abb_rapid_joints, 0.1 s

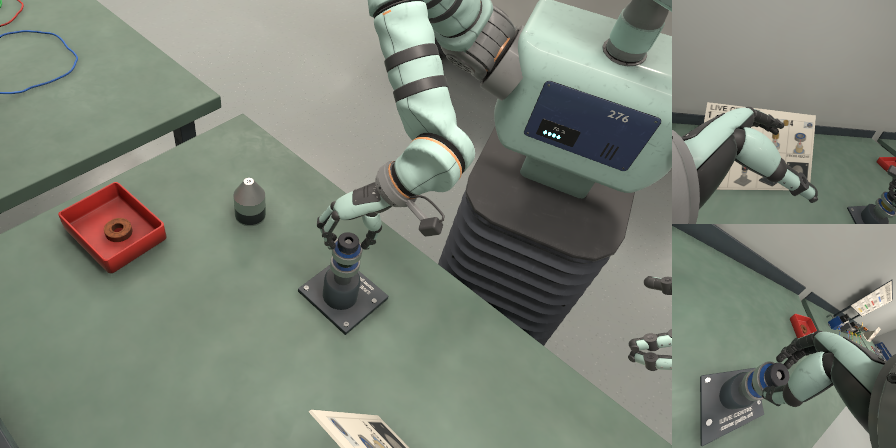R joints 142 56 -136 114 120 -88 161, 487 -258 157, 0 0 -100, 39 -92 0, 37, tips 13 15 104, 21 64 105, 5 64 105. L joints 70 53 -18 102 101 -76 91, 563 98 348, 0 -84 -54, -100 5 -8, 81, tips 13 10 103, 18 -89 104, 3 -89 105. Torso joints 222. Base. Camera 993 -79 806, -61 -25 -75, -46 88 8
T_ROB_R: MoveAbsJ [141.7,56.3,-136.5,114.4,119.8,-87.9,161.1], vmax, fine, tool0;
T_ROB_R: g_MoveTo 37.2;
T_ROB_R: Set_thumb [13.1,14.6,104.5];
T_ROB_R: Set_index [20.6,64.5,105.2];
T_ROB_R: Set_middle [5.1,64.3,104.8];
T_ROB_L: MoveAbsJ [69.9,52.7,-18.0,101.9,100.7,-76.5,90.5], vmax, fine, tool0;
T_ROB_L: g_MoveTo 80.6;
T_ROB_L: Set_thumb [12.7,10.3,103.3];
T_ROB_L: Set_index [17.8,-89.0,104.3];
T_ROB_L: Set_middle [3.4,-89.5,105.3];
Set_torso [222.3];
Set_base [0.0,0.0,0.0];

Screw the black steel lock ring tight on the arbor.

T_ROB_R: MoveAbsJ [135.6,69.0,-127.2,122.0,102.7,-86.3,144.9], vmax, fine, tool0;
T_ROB_R: g_MoveTo 39.0;
T_ROB_R: Set_thumb [13.2,13.5,104.4];
T_ROB_R: Set_index [20.6,64.7,105.2];
T_ROB_R: Set_middle [5.1,64.4,104.8];
T_ROB_L: MoveAbsJ [69.8,52.6,-18.1,101.9,100.6,-76.4,90.5], vmax, fine, tool0;
Set_base [-0.1,0.1,0.0];
